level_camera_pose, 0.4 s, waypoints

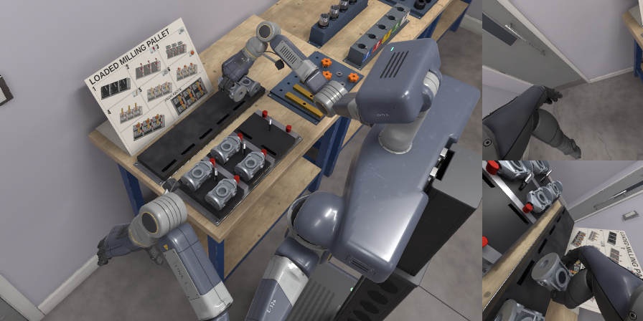R 0 1118 1144, -25 94 23, -68 0 -73, 49, tips 15 16 125, 23 79 125, 6 79 125, -10 42 56, -22 42 51. L -211 943 414, 7 99 -13, 97 -10 -24, 96, tips 15 12 123, 21 -106 124, 4 -106 125, -13 -107 122, -28 -104 102. Base. Camera 1215, 3 81 59, 100 -3 0
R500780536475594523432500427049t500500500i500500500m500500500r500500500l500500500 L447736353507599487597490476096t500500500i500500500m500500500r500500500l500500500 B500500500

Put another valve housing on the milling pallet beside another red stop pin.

R506760526487594532408500462034t502542485i498476495m499479494r500501500l501500500
